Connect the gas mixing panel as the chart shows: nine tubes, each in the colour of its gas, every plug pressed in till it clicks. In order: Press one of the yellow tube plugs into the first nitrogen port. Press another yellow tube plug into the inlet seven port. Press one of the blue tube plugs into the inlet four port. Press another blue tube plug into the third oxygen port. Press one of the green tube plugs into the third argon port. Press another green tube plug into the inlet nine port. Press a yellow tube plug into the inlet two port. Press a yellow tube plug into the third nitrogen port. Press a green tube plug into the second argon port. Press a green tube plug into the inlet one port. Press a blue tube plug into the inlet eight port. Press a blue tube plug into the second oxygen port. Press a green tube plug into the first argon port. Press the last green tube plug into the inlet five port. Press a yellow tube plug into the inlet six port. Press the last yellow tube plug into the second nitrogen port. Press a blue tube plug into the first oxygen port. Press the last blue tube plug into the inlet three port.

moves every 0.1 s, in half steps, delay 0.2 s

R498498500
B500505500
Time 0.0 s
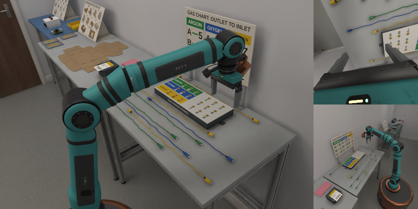C535 R554652464500600500445500583110

B500517500
B499530500
B499533500
B499525500
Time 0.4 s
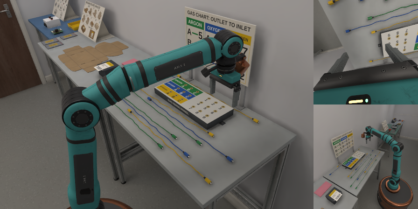C535 R552652468499600500445500583110

hold
hold
hold
hold
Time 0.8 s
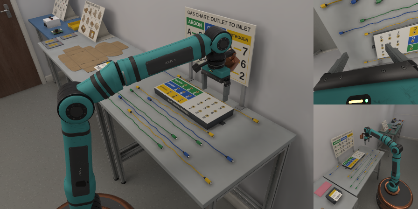C535 R547652476500600500445500583110

hold
R479504523504490496460
R461512546506480492460
R434520580511466485460
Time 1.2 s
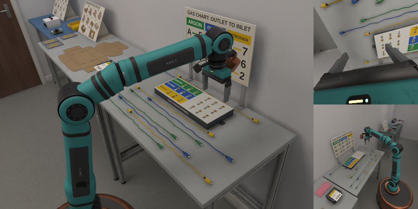C535 R547652475500600500445500583110

R418526601515458483460
R406528616519452481460
R403530620521450483479
R403532622523448483500
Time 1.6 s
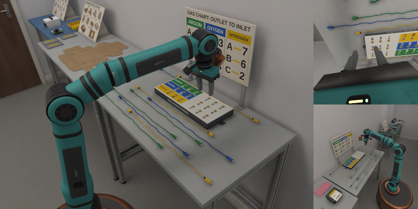C535 R537656488507600506430500571037

R401532622525448485500
R401532622525448487500
R401532622527448490500
R401532620528448492500
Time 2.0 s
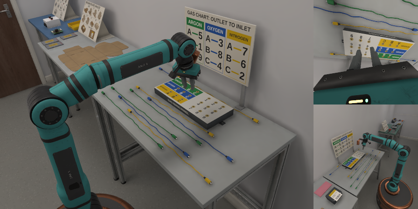C535 R522662508512597521412501548026

R401532620528450494500
R401532620528450496500
R401532620528450498500
R401534620528450500500
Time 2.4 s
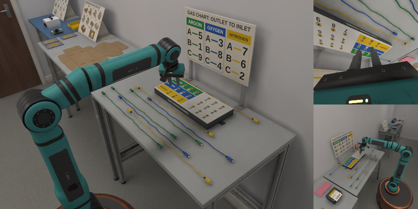C535 R506667529508592538402500520026

R401532620528450500500
R401532620528452502500
R401532618528452504500
R401532618527452509500
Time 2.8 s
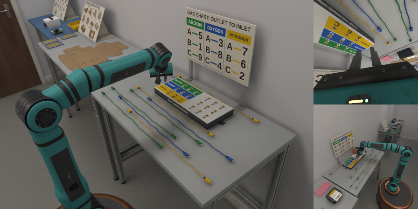C535 R490673549496585552400500492026

R401532618527452509500
R401532618525452511500
R401532618525452513500
R401532618523452515500
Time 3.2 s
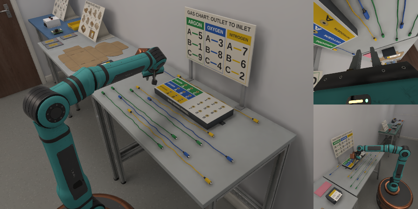C535 R474679569478577560406500465026

R406536614523452515500
R423550591521454515500
R446564563519456517500
R470564532515464515500
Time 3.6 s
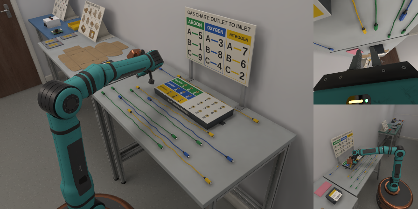C535 R458685588457567560419500441026

R487552513511474511500
R496530502
R498512498
R498502496502498502500
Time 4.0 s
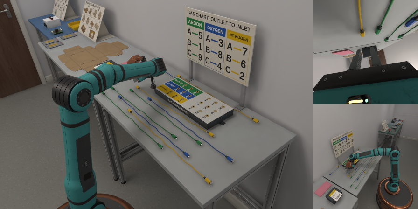C535 R453695594441559555432500427026

hold
hold
hold
hold
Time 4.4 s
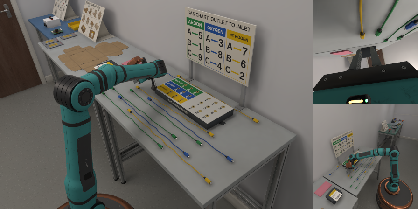C535 R452696594439557555433500426026

hold
R500494496
hold
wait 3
R502516496
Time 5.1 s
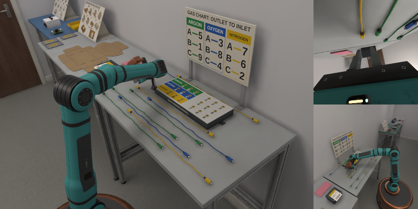C535 R453696594439557555433500426026

R502534496
R502548496
R502550496
R502542496
R500532496
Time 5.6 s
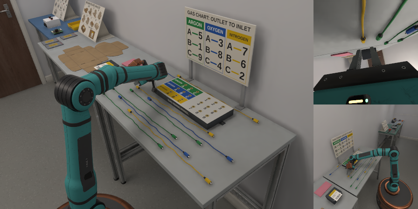C535 R453700594439557555433500426026

R500516498
hold
hold
R500498496500498500474
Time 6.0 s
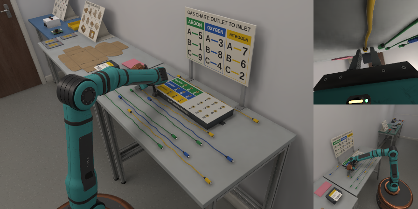C535 R453707594439557555433500426026

hold
hold
hold
hold
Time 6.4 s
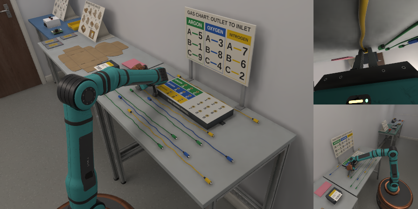C535 R453707593439557555433500425013

hold
R498466498498500496500
R500436498494500492500
R506404494489500487500
R517394487483498481500
R537398474474498469500
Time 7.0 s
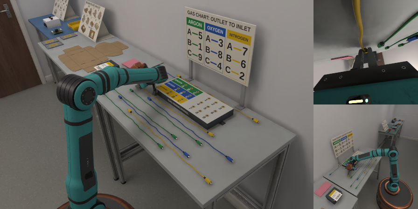C535 R453703594440559554433500425013

R558408461466496460500
R571420450461496452500
R581430443457494448500
R583440441457494446500
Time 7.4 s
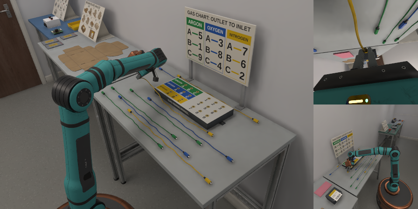C535 R458687590449574544435500424013

R585448441455496446500
R585456443457496444500
R587466443457496444500
R587476441457496444500
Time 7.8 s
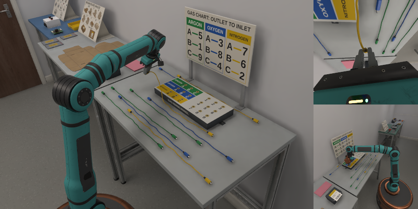C535 R471677581473594522437500422013

R587486441457494444500
R585494441457494444500
R585502441457494444500
R581522443459496444500
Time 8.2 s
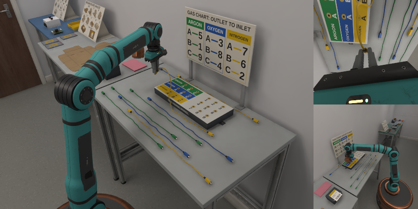C535 R486673572503600498439500421013

R571542450463496446500
R548568465469496456500
R527582478478496467500
R511580489485496481500
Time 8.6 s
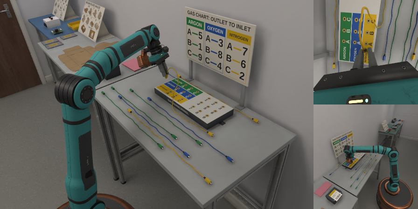C535 R499675563533591476441500419013

R504564496491498488500
R500538498496498494500
hold
hold
